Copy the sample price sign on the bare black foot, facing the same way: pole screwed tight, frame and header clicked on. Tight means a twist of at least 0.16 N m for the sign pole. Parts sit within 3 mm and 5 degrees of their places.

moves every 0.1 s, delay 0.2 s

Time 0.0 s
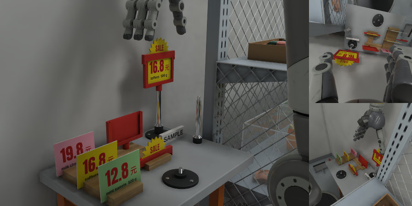C516 R500513456500600500441500419152t500408676i530590678m500590678r470590678e548468373

hold
B495500500
B484500500
B470500500
B457500501
B448500501
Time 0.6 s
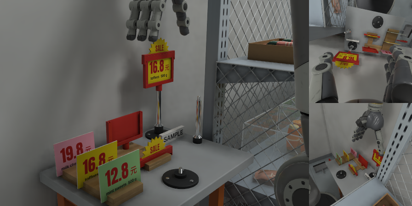C516 R507513450500600500441500419152t500408676i530590678m500590678r470590678e553468369

B445500501
B447500501
B454500501
B465500500
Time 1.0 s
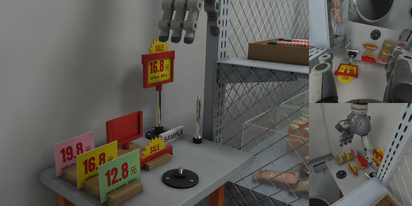C516 R526512436500600500442500419152t500408676i530590678m500590678r470590678e572468355

B479500500
hold
hold
hold
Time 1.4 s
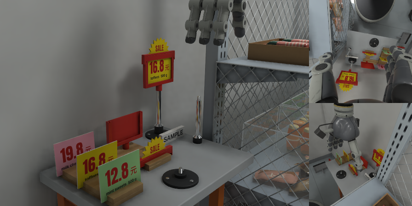C516 R532513431500600500442500419152t500408676i530590678m500590678r470590678e581468349

hold
hold
hold
Ri500502499r500502499
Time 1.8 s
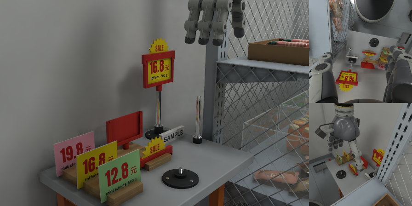C516 R532513432500600500442500419152t500408676i530590678m500590678r470590678e580468349

Ri500509496r500509496
Ri500517491r500517491
Ri500523488r500523488
Ri500520488r500520488
Ri500516489r500516489
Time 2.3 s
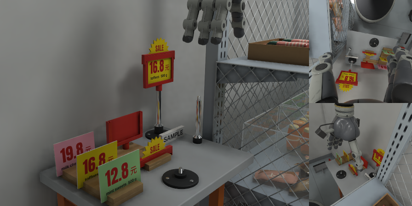C516 R532513432500600500442500419152t500408676i530606671m500590678r470606671e580468349

Ri500511491r500511491
Ri500510491r500510491
Ri500505496r500505496
R499500499500505500500t500507500i500503497m500494500r500503497
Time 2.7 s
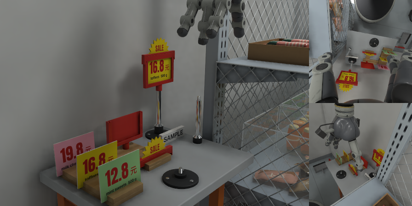C516 R532513432500600500442500419152t500407676i530622660m500590678r470622660e580468349

R498502497500518500500t500512500m500488500
R496504495500529500500t500511500m500489500
R495505494501537500500t500510499m500490499
R494505493501541499500t500508499m500490499
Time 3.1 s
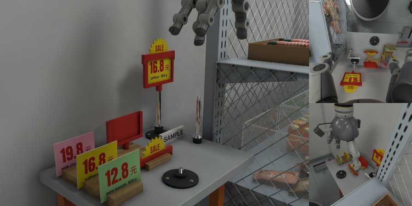C516 R531514430500600500419500442136t500418676i530624657m500578679r470624657e581468348

R494506493501541499500t500507500m500489500
R493506493502541499500t500506500m500488500
R494506493503541499500t500507500m500488500
R494507493503540499500t500507500m500488500
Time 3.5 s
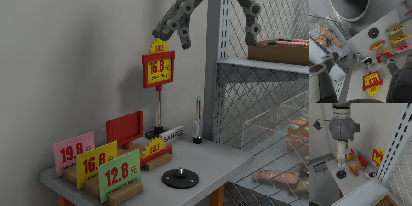C516 R528516428502600502400502495118t500426676i530625657m500567678r470625657e581467347

R493507494504538499500t500508500m500488500
R493508494504538498500t500508499m500488500
R493508494505539498500t500509500m500488500
R493509495506539499500t500509500m500488500
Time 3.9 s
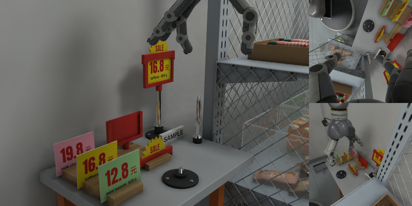C516 R525520424508600505420503560093t500435676i530625657m500551678r470625657e581467345

R493510496507539499500t500510500m500488500
R493510497508539499500t500510500m500488500
R493511499509538499500t500510500m500488500
R494512501509538500500t500510500m500488500
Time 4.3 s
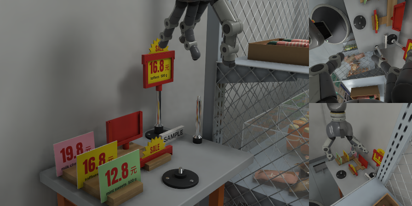C516 R522524423514599509462497592072t500444676i530625657m500539678r470625657e580467345

R494512504510539500500t500511500m500495500
R495512507511540500500t500512500m500495500
R496512508513540501500t500512500
R498512510514540502500t500512500
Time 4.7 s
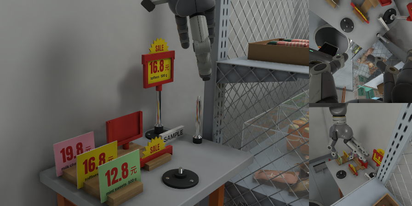C516 R520529425521597514521482596051t500455676i530625657m500529678r470625657e576468347

R498511512514540503500t500513500
R499511514515540503500t500504499i500499501m500493498r500499501
R500511515516541503500t500502500i500501500m500499500r500501500
R501510515517541504500t500504499i500500501m500496499r500500501
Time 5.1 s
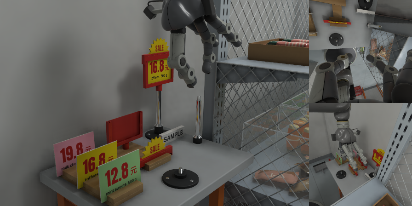C516 R520535431530593519577464552033t500468676i530624657m500524677r470624657e572469350

R500509516518540505500t500510498i500495504m500490497r500495504
R501509517519540506500t500501500i500499500m500502501r500499500
R501510519520540507500t500501500
R502509520520540507500i500503497r500503497
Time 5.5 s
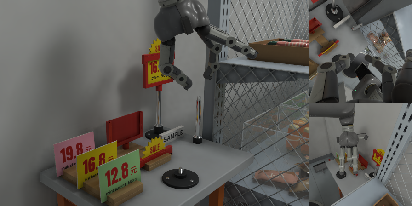C516 R520539438536590523593464495023t500473675i530621660m500519676r470621660e566471353

R503510522519538508500
R503511525518534508500i500501500r500501500
R504510527514526506500m500501500
R504510527509517504500
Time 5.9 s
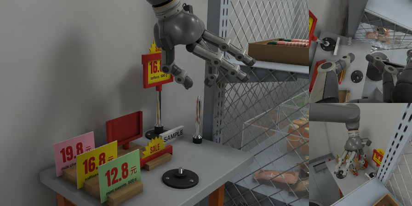C516 R522543448541587526575484436031t500471675i530625656m500526678r470625656e561473358

R505510526505508502500
R505509525
R504507520
R502505515
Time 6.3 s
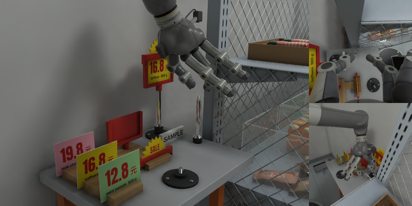C516 R524548461542586527564493423032t500471675i530625657m500526678r470625657e556477364

R501503508
R500501502
hold
hold
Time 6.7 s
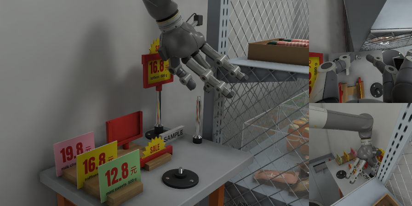C516 R524549464542586527564493423032t500471675i530625657m500526678r470625657e554478366

R500510500t500502501m500497500
R500520500t500502500m500495499
R500525499t500507498i500497503m500487496r500497503
R500525499t500502499i500499500m500496499r500499500
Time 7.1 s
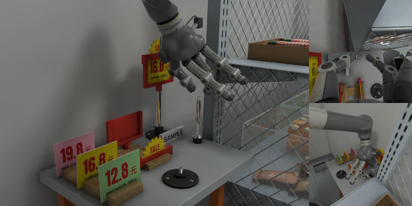C516 R524553464542586528564493424029t500472676i530625657m500524678r470625657e554479367

R500520500t500507498i500498502m500491497r500498502
R500514500t500499501i500502498m500506502r500502498
R500507500
R500502500
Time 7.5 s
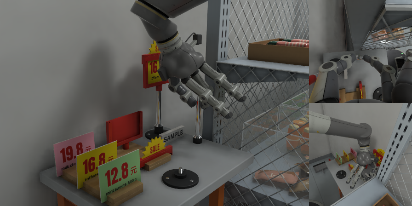C516 R524562463542586528564493423016t500477674i530624658m500516676r470624658e553479367

Ri500503497r500503497
hold
Rt500503500i500503497m500496500r500503497
Rt500504500
Rm500495500
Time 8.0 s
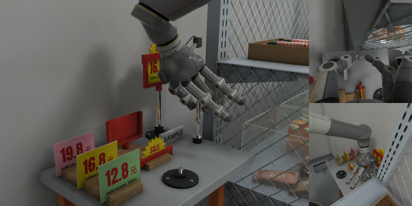C516 R524563463542586528564493424024t500475676i530622659m500523678r470622659e553479368

Rt500504500m500496500
Rt500504500m500496500
Rt500504500m500495500
Rt500504500
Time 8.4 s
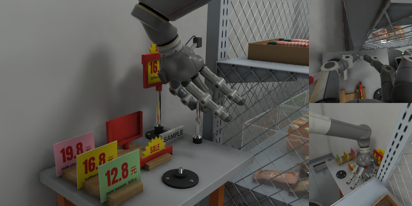C516 R524563463542586528564493424013t500480675i530621660m500517678r470621660e553479368

Rt500499500m500499500
Rt500507497i500502498m500488495r500502498
Rt500514494i500498501m500476489r500498501
R500498500t500521490i500495504m500469483r500495504
R500491500i500493505m500471484r500493505
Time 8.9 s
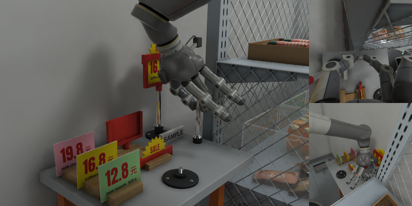C516 R524563463542586528564493424008t500482675i530619662m500514677r470619662e553479368

R500484498500499500500t500521491i500495504m500470484r500495504
R498481490500492500500i500497502r500497502
R495483479500483500500t500520491i500499500r500499500
R492486465500475500500i500499500
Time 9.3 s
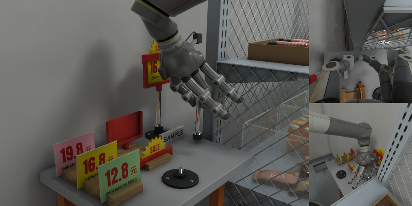C516 R524557462541586530568493427007t500483675i530609669m500513677r470609670e555477365

R489490455500470500500i500497502r500501499
R488494449500467500500i500493504
R488496448500466500500
R488497450499466500500i500496502
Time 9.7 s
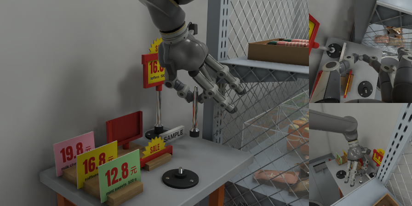C516 R519553444524586545593493464007t500483675i530606671m500513677r470603673e573469348

R488498451499467500500i500497502
R489498452499468500500i500497502
R490498455499471500500
R492499466499480500500i500499500
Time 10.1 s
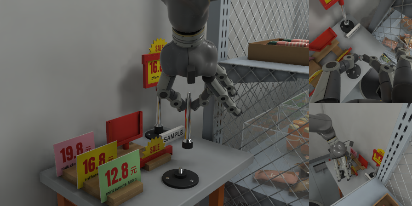C516 R512552422499586551599493515007t500483675i530601674m500513677r470603673e593467335

R494499478499490500500
R497500490
Ri500498500
R500500500
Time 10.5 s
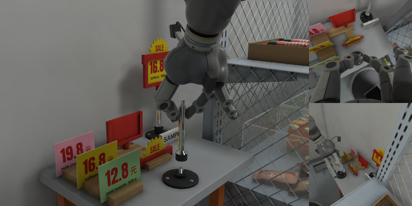C516 R510551411489586550594492534007t500483675i530599675m500513677r470603673e601467331

R500499500499500500500i500496501
hold
hold
R500504501
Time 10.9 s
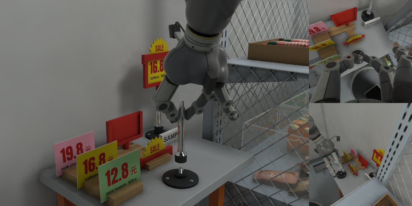C516 R510551411489586549594493534007t500483675i530596675m500513677r470603673e601467331

R500508501501500501500
R500508501
R500506500
R500506500
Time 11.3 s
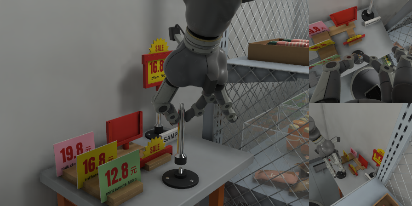C516 R509554411488586550594493534007t500483675i530595676m500513677r470603673e601467331

R500505500
R500504500
R501505500
R501507500
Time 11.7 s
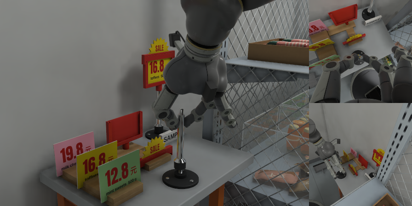C516 R509556411488586550594493534007t500483675i530595676m500513677r470603673e600467331

R501508500
R501508500
R501508500
hold
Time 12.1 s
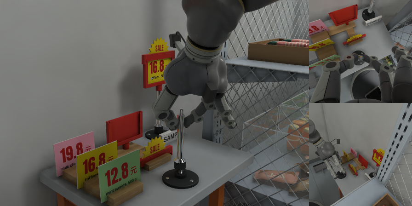C516 R509556411487585550594494534007t500483674i530595676m500513677r470603673e600467331

hold
R501502500
R501497500
R501492500
R500489500
R500492500
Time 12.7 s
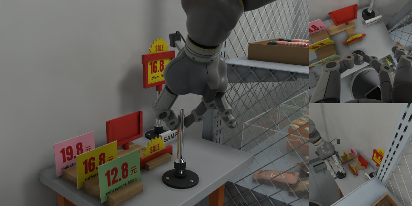C516 R509555411488586550594493534007t500483675i530595676m500513677r470603673e601467331

hold
hold
hold
R500502501
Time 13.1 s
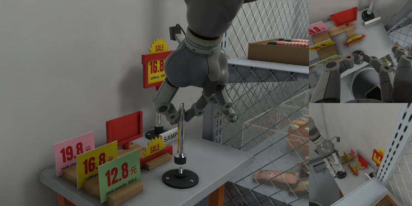C516 R510553411488586550594493534007t500483675i530595676m500513677r470603673e601467331

R500504501500500499500
R500505500
R500506500
R501506500
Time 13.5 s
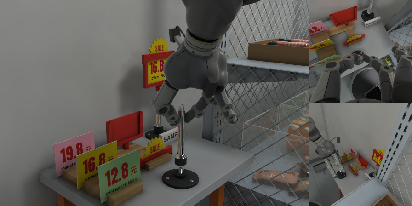C516 R509554411489586550594493534007t500483675i530595676m500513677r470603673e600467331

R500505500
R500504500
R500505500
R500505500
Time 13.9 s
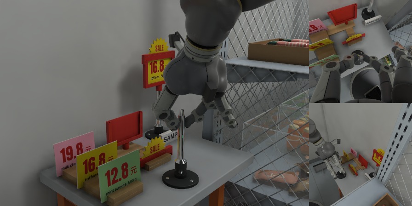C516 R510557411489586550594492534007t500483675i530595676m500513677r470603673e600467331

R500504500
hold
hold
R499502500500508500500
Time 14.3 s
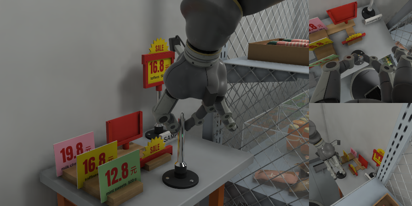C516 R510558411489586550594493534007t500483675i530595676m500513677r470603673e599467331

R498502500499516500500
R498501501494519499500
R498501502489520498500
R498501502487520498500
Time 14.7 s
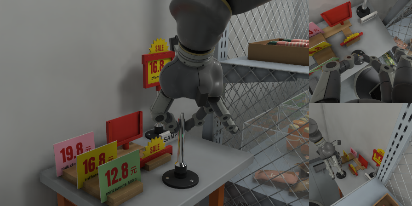C516 R509558411498588548599493516007t500483675i530595676m500513677r470603673e593467334

R498501502486519499500
R499501503486519500500
R499501503485520501500
R499501503485521503500
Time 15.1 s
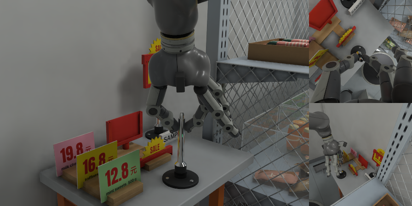C516 R509558412511596525598492484007t500483675i530595676m500513677r470603673e582467340

R500501503486524504500
R500501503487529505500
R500501503488535506500
R501501502493538505500
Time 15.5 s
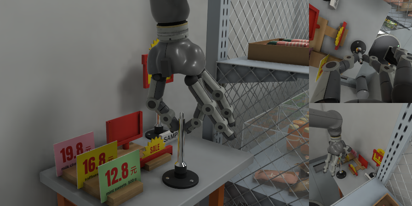C516 R509558412509600501585492447007t500483675i530595676m500514677r470603673e575468347

R500501501498537502500
R500501500499524500500
R500501500499510500500
R500501500500504501500
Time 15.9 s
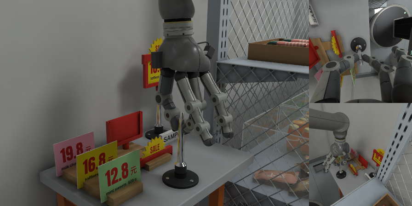C516 R509558412505600494556492417007t500483675i530595676m500513677r470603673e574469348

R500501500500503501500
R500501500500503500500
R499501500500503500500
R500501500500503500500
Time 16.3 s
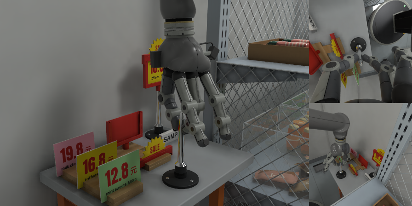C516 R509558412505600494550492414007t500483675i530595676m500513677r470603673e574468348

R500501500499503500500
R500501500499503501500
R500501501500503501500
R500501500500503500500
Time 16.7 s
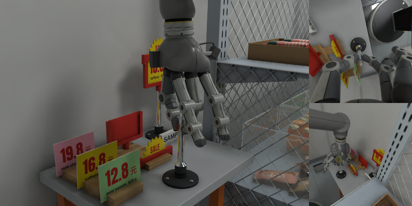C516 R509558412504600493546492412007t500483675i530595676m500513677r470603673e574468348

R499501500500503500500
R500501500500503501500
R500501500500503501500
R500501501499503500500e496500497
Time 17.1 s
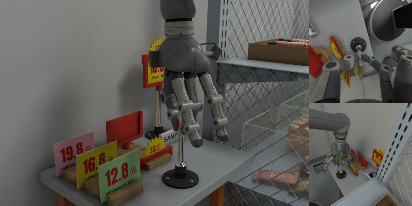C516 R509558412504600493542492410007t500483675i530595676m500513677r470603673e574468348

R500502501499503500500e492501496
R500503500499504500500e492501494
R500503500500504500500e492501494
R500502500500503500500e492501493
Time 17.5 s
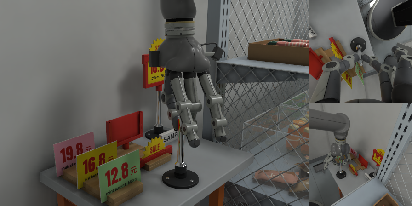C516 R509558412504600492538491408007t500483675i530595676m500513677r470603673e572469346

R500501500500503500500e492501492
R500501500500503500500e493501492
R500502500500503500500e493501493
R500502500500503501500e493501494
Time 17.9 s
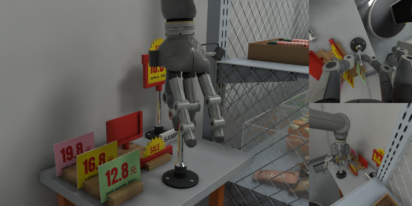C516 R509558412504600492532492406007t500483675i530595676m500513677r470603673e569469343

R500501500500503501500e494501494
R500501500500503500500e494501495
Re496501497
hold
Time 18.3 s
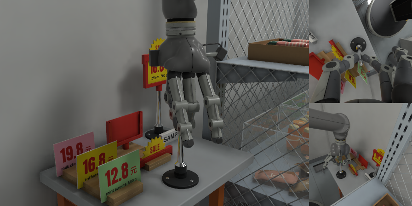C516 R509558412503600492528492404007t500483675i530595676m500514677r470603673e566469341

hold
Rt500516494i500500501m500475488r500505497
Rt500506498i500500501m500490496r500502499
Rt500499500i500499500m500501500r500501500
Rt500498500i500499500m500502500
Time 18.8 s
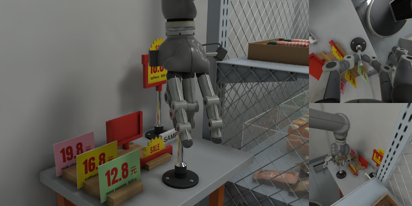C516 R509558412503600492528492404007t500483675i530596676m500514677r470604673e566470340

Rt500497500m500502500r500499501
Rt500496500m500503500r500498501
Rt500496500i500504498m500505500r500502499
Ri500508496m500504500r500504497
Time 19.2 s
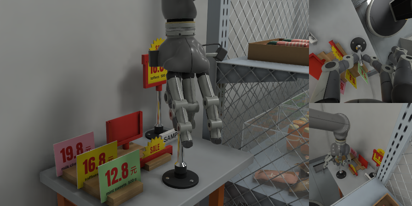C516 R509558412503600492528492404014t500480675i530594676m500517678r470604673e566470340

Ri500518490m500503500r500512492
Ri500520488m500502500r500517488
R500500500500498500500t500499501i500519488r500514490
R499499500501479501500i500513490r500509493
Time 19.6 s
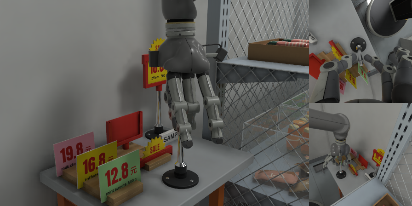C516 R509558412503600492528492404020t500477675i530610668m500521678r470608670e566470340

R499499500502458501500t500499501i500508494r500506495
R500499500502448501500i500503497r500508493
R500499499501446501500i500505496
R500499499500447502500
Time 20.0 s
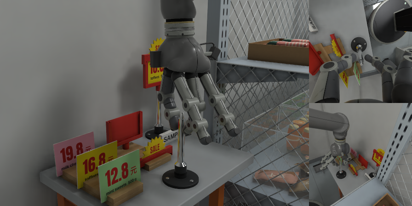C516 R509558412504600496566494425022t500476676i530621661m500522678r470619662e569469341

R500499499500448502500
R500499500500449502500i500501499
R500499500500451502500
R500499500499452502500
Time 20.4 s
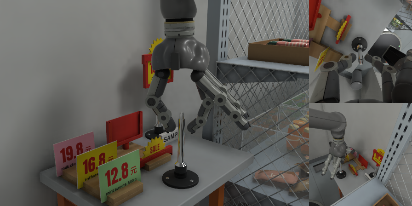C516 R509557412503600500600497507023t500476676i530625657m500522678r470624657e574468342

R500499500499453501500
R500499500499455501500
R501499500499455501500
R501500500499454501500
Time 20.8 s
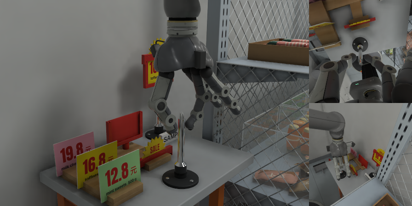C516 R509557412501600500570499572023t500476676i530625657m500522678r470624657e576468343

R500500500500453500500
R500500500500453500500
R500500500500453500500
R500500500500454500500
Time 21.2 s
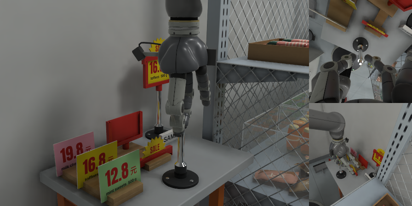C516 R509557412500600500513500599023t500476676i530625657m500522678r470624657e577468343

R500500500500454500500
R500500500500453500500
R500500500500453500500
R500500500500453500500
